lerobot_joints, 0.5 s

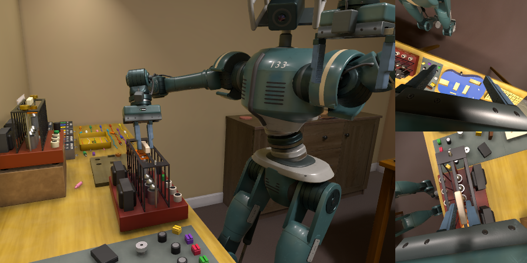R joints 72 51 -68 111 -90 80 -22, 445 -147 180, 7 37 -93, 98 -20 0, 24. L joints 23 126 11 123 -42 98 -147, 252 332 408, 0 0 -100, 0 100 0, 110. Torso joints 420. Base. Camera 767 612 437, -54 -80 -25, -83 56 2
{"right_j1.pos": 71.6, "right_j2.pos": 51.2, "right_j3.pos": -68.4, "right_j4.pos": 110.8, "right_j5.pos": -90.2, "right_j6.pos": 80.2, "right_j7.pos": -22.0, "right_grip.pos": 21, "left_j1.pos": 23.1, "left_j2.pos": 125.7, "left_j3.pos": 10.7, "left_j4.pos": 122.8, "left_j5.pos": -42.1, "left_j6.pos": 98.5, "left_j7.pos": -147.5, "left_grip.pos": 100, "t1.pos": 420.1, "forward.pos": 0.0, "left.pos": 0.0, "turn_left.pos": 0.0}

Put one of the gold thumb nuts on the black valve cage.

{"right_j1.pos": 74.6, "right_j2.pos": 51.9, "right_j3.pos": -66.2, "right_j4.pos": 110.8, "right_j5.pos": -86.5, "right_j6.pos": 84.0, "right_j7.pos": -22.7, "right_grip.pos": 31, "left_j1.pos": 23.0, "left_j2.pos": 125.7, "left_j3.pos": 10.7, "left_j4.pos": 122.8, "left_j5.pos": -42.0, "left_j6.pos": 98.5, "left_j7.pos": -147.4, "left_grip.pos": 100, "t1.pos": 420.0, "forward.pos": 0.0, "left.pos": 0.0, "turn_left.pos": 0.0}
